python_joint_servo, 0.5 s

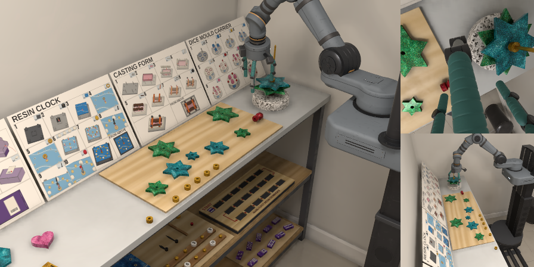R joints 6 8 41 99 -28 39 -29, 620 -167 146, 7 -20 -98, 33 -92 21, 111. Torso joints 902. Base. Camera -410 1488 1075, 53 -67 -52, -78 -63 1
arm.servo_j([0.105, 0.131, 0.721, 1.729, -0.496, 0.689, -0.504])
arm.gripper.move(0.111)
torso.move(0.902)
base.move(0.000, 0.000, 0.000)

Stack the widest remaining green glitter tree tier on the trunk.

arm.servo_j([0.034, 0.062, 0.982, 1.306, -0.351, 0.973, -0.406])
